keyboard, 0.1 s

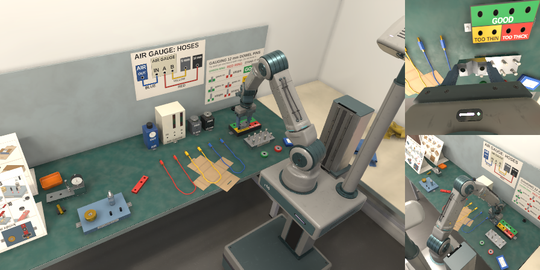R 259 981 1313, 0 100 0, 86 0 51, 64. Base. Camera 1908, 2 63 77, 100 -3 0

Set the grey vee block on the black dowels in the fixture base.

> a18 r2 s23 e1 x9
